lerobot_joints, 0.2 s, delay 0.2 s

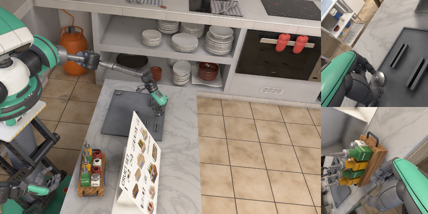R joints -51 67 23 126 121 -37 52, 323 -194 139, -2 100 -7, 68 -4 -74, 30, tips 15 24 125, 21 70 125, 4 69 125, -12 70 122, -28 72 109. L joints 42 54 -38 63 76 -51 -23, 579 445 50, -1 0 -100, -97 26 1, 15, tips 15 -26 124, 15 -70 125, 7 -43 64, -10 -41 57, -21 -41 52. Torso joints 349. Base. Camera 917 -818 1232, -19 73 -66, 94 32 9
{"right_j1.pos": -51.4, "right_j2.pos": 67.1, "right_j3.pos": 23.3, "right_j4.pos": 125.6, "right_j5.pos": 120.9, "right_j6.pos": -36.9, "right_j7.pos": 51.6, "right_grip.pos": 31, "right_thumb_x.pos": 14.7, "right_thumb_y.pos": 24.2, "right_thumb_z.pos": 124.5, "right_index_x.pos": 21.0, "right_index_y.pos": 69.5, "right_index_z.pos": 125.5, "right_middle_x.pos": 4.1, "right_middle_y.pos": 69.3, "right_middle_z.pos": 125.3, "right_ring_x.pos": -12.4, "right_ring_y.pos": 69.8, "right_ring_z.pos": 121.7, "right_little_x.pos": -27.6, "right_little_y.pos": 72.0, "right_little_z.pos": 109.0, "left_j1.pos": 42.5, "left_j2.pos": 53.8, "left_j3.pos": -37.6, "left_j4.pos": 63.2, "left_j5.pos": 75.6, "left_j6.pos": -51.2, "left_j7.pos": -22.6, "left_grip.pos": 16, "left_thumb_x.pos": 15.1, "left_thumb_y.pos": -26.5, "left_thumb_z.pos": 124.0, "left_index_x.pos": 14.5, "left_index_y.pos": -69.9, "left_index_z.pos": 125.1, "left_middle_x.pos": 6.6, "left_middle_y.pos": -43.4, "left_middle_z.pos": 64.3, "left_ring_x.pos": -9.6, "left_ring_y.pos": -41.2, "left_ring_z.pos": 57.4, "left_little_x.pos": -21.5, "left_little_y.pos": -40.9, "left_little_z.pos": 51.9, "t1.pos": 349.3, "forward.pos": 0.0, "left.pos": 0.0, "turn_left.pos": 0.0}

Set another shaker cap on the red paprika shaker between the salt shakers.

{"right_j1.pos": -51.2, "right_j2.pos": 67.1, "right_j3.pos": 23.0, "right_j4.pos": 125.5, "right_j5.pos": 121.0, "right_j6.pos": -36.8, "right_j7.pos": 51.4, "right_grip.pos": 32, "right_thumb_x.pos": 15.1, "right_thumb_y.pos": 23.7, "right_thumb_z.pos": 124.5, "right_index_x.pos": 20.9, "right_index_y.pos": 69.5, "right_index_z.pos": 125.5, "right_middle_x.pos": 4.1, "right_middle_y.pos": 69.2, "right_middle_z.pos": 125.4, "right_ring_x.pos": -12.5, "right_ring_y.pos": 69.8, "right_ring_z.pos": 121.8, "right_little_x.pos": -27.5, "right_little_y.pos": 71.4, "right_little_z.pos": 108.9, "left_j1.pos": 49.4, "left_j2.pos": 59.7, "left_j3.pos": -37.2, "left_j4.pos": 72.9, "left_j5.pos": 76.1, "left_j6.pos": -62.0, "left_j7.pos": -15.9, "left_grip.pos": 1, "left_thumb_x.pos": 16.2, "left_thumb_y.pos": -40.2, "left_thumb_z.pos": 120.2, "left_index_x.pos": 16.5, "left_index_y.pos": -56.1, "left_index_z.pos": 122.0, "left_middle_x.pos": 6.6, "left_middle_y.pos": -43.9, "left_middle_z.pos": 63.5, "left_ring_x.pos": -10.5, "left_ring_y.pos": -42.1, "left_ring_z.pos": 55.8, "left_little_x.pos": -21.2, "left_little_y.pos": -41.0, "left_little_z.pos": 51.3, "t1.pos": 350.1, "forward.pos": 0.0, "left.pos": 0.0, "turn_left.pos": 0.0}
